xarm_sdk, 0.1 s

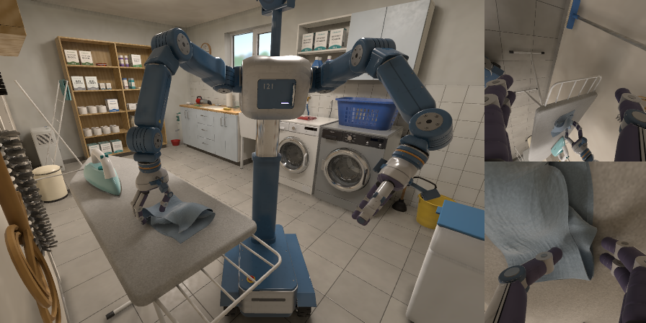R 548 -405 913, -11 -2 -99, 74 -67 -7, 49, tips 0 -12 145, 12 54 146, -12 54 147. L 730 128 1012, 20 -57 -79, 75 -43 50, 126, tips 0 75 145, 12 -74 147, -12 -74 147. Camera 1152 -136 1296, -94 -1 -34, -1 100 0
right.set_servo_cartesian([548.2, -404.7, 912.9, -176.1, 5.0, 47.9])
right.set_gripper_position(329)
right.move_thumb(0.0, -12.2, 145.3)
right.move_index(11.5, 53.7, 146.5)
right.move_middle(-11.5, 53.6, 146.8)
left.set_servo_cartesian([729.7, 128.2, 1011.6, 147.6, 20.0, 47.9])
left.set_gripper_position(850)
left.move_thumb(0.0, 75.1, 145.4)
left.move_index(11.5, -74.1, 146.5)
left.move_middle(-11.5, -74.1, 146.5)

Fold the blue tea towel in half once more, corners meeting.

right.set_servo_cartesian([546.4, -409.4, 939.5, -177.3, 5.5, 45.0])
right.set_gripper_position(385)
right.move_thumb(0.0, -32.2, 145.3)
right.move_index(11.5, 42.2, 146.5)
right.move_middle(-11.5, 43.1, 146.8)
left.set_servo_cartesian([729.9, 128.0, 1011.9, 147.5, 20.1, 47.9])
